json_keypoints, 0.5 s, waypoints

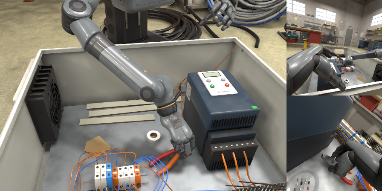R 654 -295 48, 2 8 -100, 99 -13 1, 22, tips 17 25 123, 25 62 124, 6 65 124, -14 43 56. L 437 17 341, -5 -82 -56, -86 33 -40, 96, tips 17 13 122, 29 -106 124, 6 -107 125, -18 -107 121. Camera 1003 -712 664, -64 47 -60, 59 80 0
{"right": {"points": [651.9, -304.8, 167.8, 633.2, -292.1, 48.1, 675.1, -297.8, 48.4], "thumb": [16.6, 24.7, 123.0], "index": [24.9, 62.2, 124.4], "middle": [5.6, 64.8, 124.3], "ring": [-13.5, 42.6, 56.4]}, "left": {"points": [443.4, 115.8, 408.6, 387.1, 35.7, 318.2, 486.8, -2.1, 364.0], "thumb": [16.8, 12.6, 122.0], "index": [29.1, -105.9, 123.5], "middle": [5.6, -106.9, 124.6], "ring": [-18.0, -107.0, 121.0]}}

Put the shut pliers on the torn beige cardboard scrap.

{"right": {"points": [616.2, -326.9, 168.8, 608.1, -313.0, 49.1, 632.7, -325.1, 49.2], "thumb": [23.6, 62.7, 108.1], "index": [22.9, 42.6, 116.7], "middle": [5.6, 48.0, 116.6], "ring": [-13.4, 42.6, 56.3]}, "left": {"points": [443.3, 115.9, 408.7, 387.1, 35.8, 318.2, 486.7, -1.9, 364.1]}}
